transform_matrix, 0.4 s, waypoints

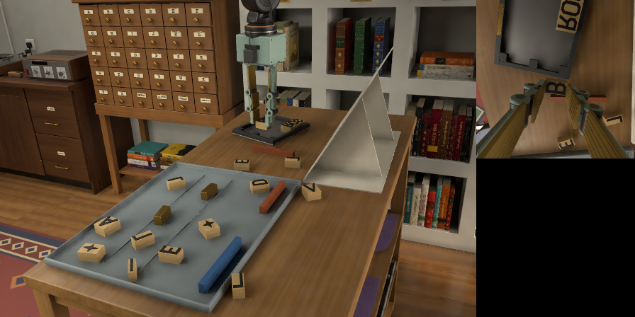R 743 -620 93, -2 1 -100, -26 -97 -1, 41. Camera -442 -1117 533, 82 40 -41, 42 -91 -6
matrix: 0.966 -0.257 -0.024 0.743 -0.257 -0.966 0.013 -0.620 -0.027 -0.006 -1.000 0.093; gripper: 0.041

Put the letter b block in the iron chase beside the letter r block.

matrix: 0.947 -0.321 0.000 0.818 -0.321 -0.947 -0.001 -0.641 0.000 0.002 -1.000 0.080; gripper: 0.037
